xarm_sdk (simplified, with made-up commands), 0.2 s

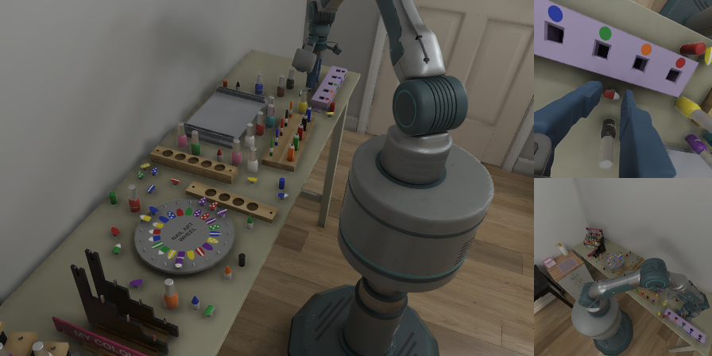R 547 -326 838, -3 8 -100, -33 94 9, 34. Base. Camera -248 969 1672, 46 -61 -64, -78 -63 5
arm.set_servo_cartesian([547.0, -326.0, 837.7, 174.8, -0.2, -160.7])
arm.set_gripper_position(317)
base.move(0.0, 0.0, 0.0)

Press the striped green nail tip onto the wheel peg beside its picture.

arm.set_servo_cartesian([547.6, -325.5, 837.4, 174.8, -0.2, -160.7])
